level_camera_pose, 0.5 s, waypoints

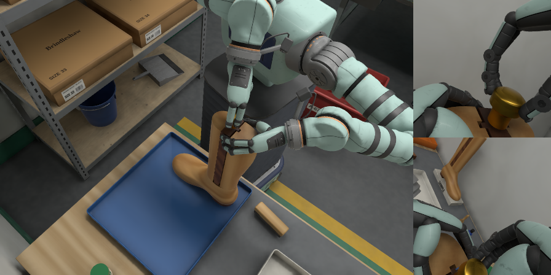R 91 532 404, 0 100 0, -24 0 -97, 27, tips 14 19 105, 18 58 106, 4 59 105. L 93 585 402, -71 40 58, 63 0 78, 50, tips 13 -8 105, 18 -70 105, 3 -71 106. Camera 934, 5 84 55, 100 -6 0
R523633351500600500476500403027t500500500i500500500m500500500 L523646350429540558563500578050t500500500i500500500m500500500

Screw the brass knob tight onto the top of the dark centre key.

R523633351500600500462500407013t500506499i500495499m500497499 L523646350429541557562500578035t503461489i500525495m500514498
